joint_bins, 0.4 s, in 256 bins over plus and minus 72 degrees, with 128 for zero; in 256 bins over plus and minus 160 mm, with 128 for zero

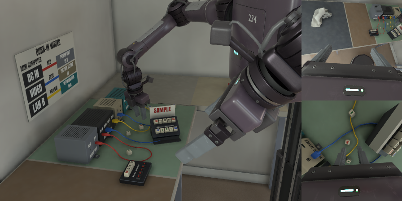R joints 76 75 -110 89 -67 -10 69, 353 -496 80, -15 -17 -97, -59 80 -4, 32. L joints 69 124 -52 134 -50 41 -88, 362 327 450, 44 -52 -73, -63 -76 15, 110. Torso joints 866. Base. Camera 506 729 687, -15 -90 -40, -98 18 -3

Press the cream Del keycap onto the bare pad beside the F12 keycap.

119 107 128 91 117 145 141 73 128 129 128 128 128 128 128 255 128 128 128 128
